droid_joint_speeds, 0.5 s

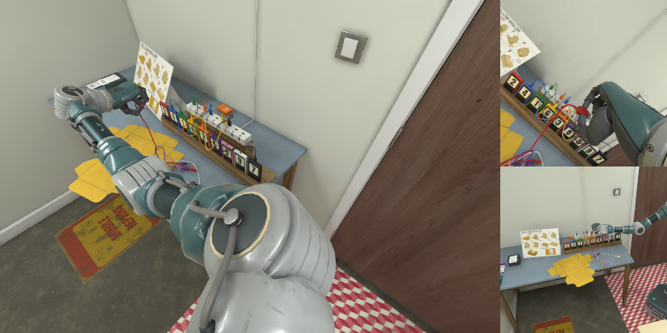R joints 55 25 21 43 -69 -85 69, 532 -667 1150, -25 -43 -87, -26 -83 49, 4, tips 18 33 107, 19 59 108, 7 45 63, -10 43 56, -22 42 51. Torso joints 883. Base. Head -80 49. Camera 69 -83 1601, 11 -65 -76, -98 -18 0

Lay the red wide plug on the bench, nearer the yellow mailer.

[0.30, 0.02, -0.08, 0.13, -0.15, -0.08, -0.38, 1.00, 0.000, 0.000, 0.000, 0.000, 0.000, 0.000, 0.000, 0.000, 0.000, 0.000, 0.000, 0.000, 0.000, 0.000, 0.000, -0.001, 0.000, 0.000, 0.000, 0.00, 0.00]
